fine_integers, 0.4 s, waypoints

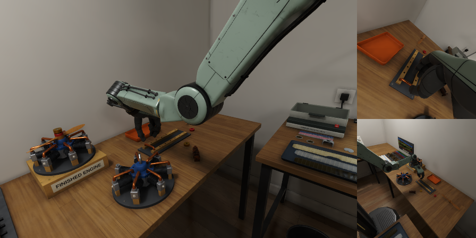R 677 -93 87, 0 1 -100, 2 -100 -1, 37, tips 19 28 148, 31 84 150, 8 84 150, -13 48 79. Base. Camera 52 380 475, 62 -68 -38, -75 -66 -5
67721,-9271,8718,-31359,-281,32,3688,1920,2840,14849,3062,8438,14957,845,8438,14983,-1329,4830,7937,0,0,0

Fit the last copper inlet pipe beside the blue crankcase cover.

68024,-9744,6936,-31419,59,-82,3711,1935,2870,14907,3059,8441,14954,843,8442,14979,-1335,4911,7916,-2,0,2
